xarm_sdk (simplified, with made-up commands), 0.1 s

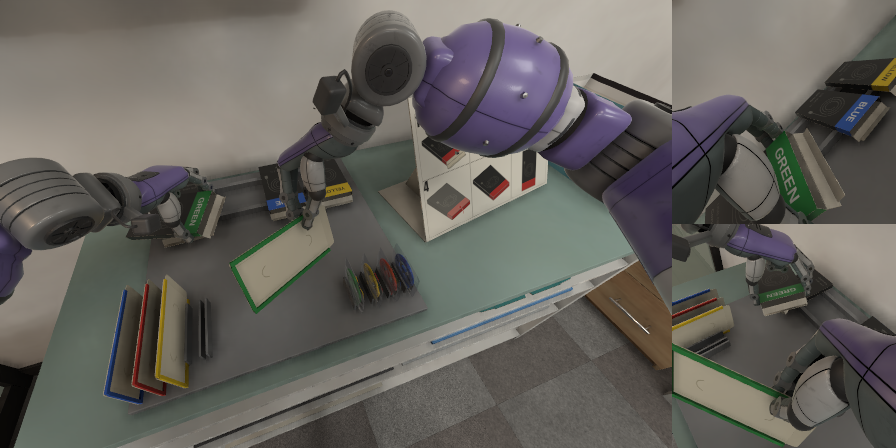R 426 -65 197, -41 17 -90, 80 53 -26, 0, tips 16 41 123, 23 51 125, 7 51 125, -10 43 56. L 562 106 133, 19 -13 -97, -88 41 -23, 84, tips 16 2 125, 24 -97 126, 6 -97 125, -10 -43 56. Base. Head -19 49. Camera 167 -25 488, 62 -21 -76, -32 -95 0
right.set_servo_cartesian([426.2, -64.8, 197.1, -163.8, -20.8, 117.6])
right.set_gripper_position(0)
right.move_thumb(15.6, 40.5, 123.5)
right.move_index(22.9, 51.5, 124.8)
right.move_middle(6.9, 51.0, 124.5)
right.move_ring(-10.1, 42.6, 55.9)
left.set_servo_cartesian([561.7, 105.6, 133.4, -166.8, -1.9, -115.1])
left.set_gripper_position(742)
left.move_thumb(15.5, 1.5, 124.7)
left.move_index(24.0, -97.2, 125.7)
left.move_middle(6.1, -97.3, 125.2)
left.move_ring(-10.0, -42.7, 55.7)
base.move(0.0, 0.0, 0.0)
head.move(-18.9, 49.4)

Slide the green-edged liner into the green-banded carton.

right.set_servo_cartesian([425.8, -95.6, 198.2, -158.9, -19.3, 107.6])
right.move_thumb(17.4, 58.3, 116.5)
right.move_index(21.7, 43.9, 121.1)
right.move_middle(4.8, 41.4, 120.0)
right.move_ring(-10.1, 42.2, 56.7)
left.set_servo_cartesian([552.5, 79.7, 137.5, -157.9, 1.6, -115.6])
left.set_gripper_position(609)
left.move_thumb(15.3, -5.3, 125.1)
left.move_index(23.8, -92.6, 126.5)
left.move_middle(6.0, -94.9, 125.0)
left.move_ring(-10.0, -42.7, 55.6)
base.move(-0.1, -0.1, 0.0)
